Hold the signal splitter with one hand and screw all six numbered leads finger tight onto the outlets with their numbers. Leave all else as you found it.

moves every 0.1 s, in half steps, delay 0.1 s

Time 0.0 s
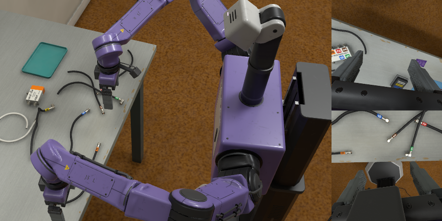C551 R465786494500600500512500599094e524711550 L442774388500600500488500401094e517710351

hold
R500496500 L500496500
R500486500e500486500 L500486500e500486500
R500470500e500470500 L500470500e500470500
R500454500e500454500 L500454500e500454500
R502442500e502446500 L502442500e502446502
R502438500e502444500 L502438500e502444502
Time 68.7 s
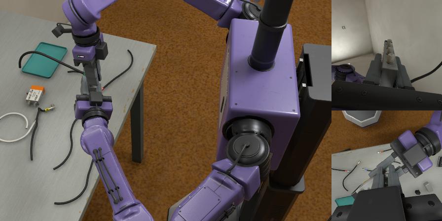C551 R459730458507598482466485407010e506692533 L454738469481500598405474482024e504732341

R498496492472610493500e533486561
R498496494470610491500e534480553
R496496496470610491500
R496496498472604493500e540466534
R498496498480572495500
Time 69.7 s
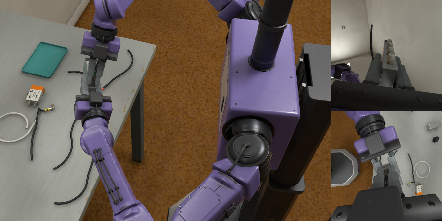C551 R458730457477589460403475501010e516685549 L454738469481500598405474481024e505732341

hold
hold
R500498500496512500500
R498498500492528498500
R498496500490538498500
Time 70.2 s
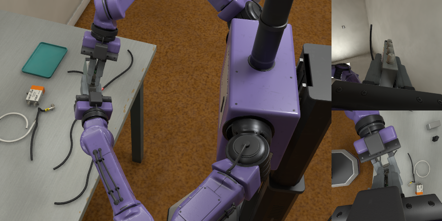C551 R458730457476589461403475503010e517685549 L454738468481500598405474481024e505732341

R498496500488542499500
R498496500488542499500
R498498500488542499500e516480497
R498498500488542499500
R498498500488542497500
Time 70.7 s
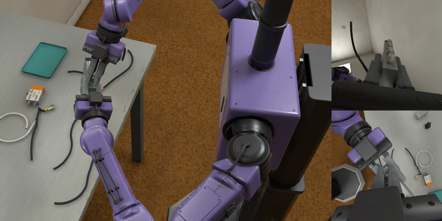C551 R457729457465586463409478534010e521679549 L454738469481500598405474481024e504732341

R498496500488542497500
R498496500490542498500
R498496500490540498500
R498498502490542498500e515472481
R498498502488542499500
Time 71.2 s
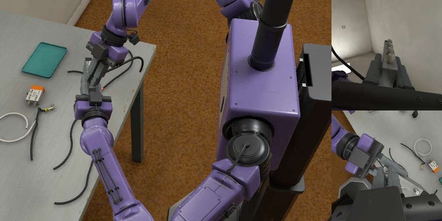C551 R457729457456584468424484563010e525673545 L453738469481500598405474481024e504732341

R498498502488542499500
R498498502488542499500
R498496502488542499500
R498496502488542499500
R498496502490542498500
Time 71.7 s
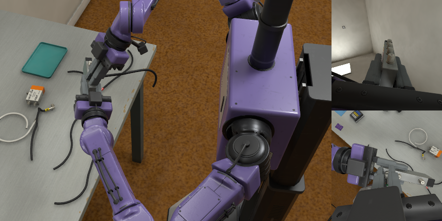C551 R456729458449582477448492585010e529666540 L453738469481500598405474482024e504732341

R498498502488542499500
R498498502490540498500e516478463
R498498502492530498500
hold
R500500500500496500500 L500500500500500500500
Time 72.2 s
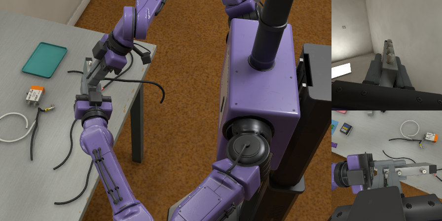C551 R456729458445582486475499597011e533661532 L454738469481500598405475482024e504732341

hold
hold
hold
hold
hold
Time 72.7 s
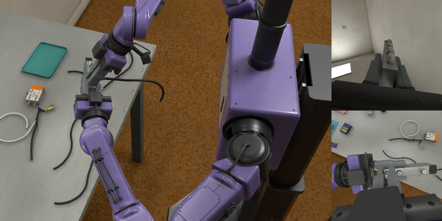C551 R456729458445582485473499596010e532661533 L454738469481500598405475482024e504731341

R500498502498510500500
R498496502496518500500
hold
R500496500498510500500
hold
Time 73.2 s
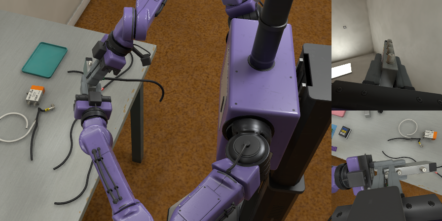C551 R456729458444582488480501598011e533660531 L454738469482501598405475483024e504731341

hold
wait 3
R500496500
R500494502
hold
hold
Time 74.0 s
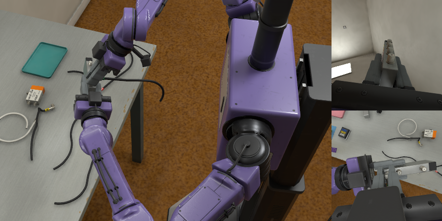C551 R456729458444582488481501598011e533660530 L454738469482501598405475483024e504731341

hold
hold
R500496500500502500510
R500496500500502500506
hold
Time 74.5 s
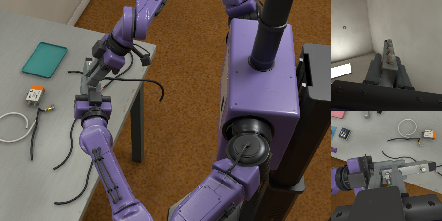C551 R456729458444582488481501598019e534660530 L454738469481501598405475482024e504731341

hold
hold
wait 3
R502502502
R502504500
hold
